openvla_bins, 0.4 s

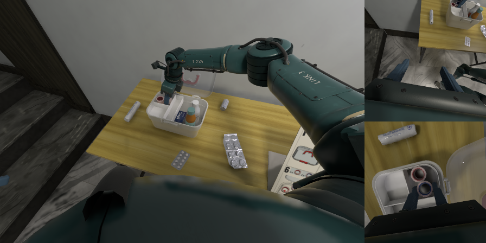R -63 -104 720, -20 54 81, 33 -75 58, 35. L -445 118 367, 28 4 96, 90 33 -28, 80. Base. Head -19 51. Camera 1348, 0 -63 -78

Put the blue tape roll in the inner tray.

130 133 133 140 104 148 62 128 128 128 128 128 128 185 128 128 128 128 128
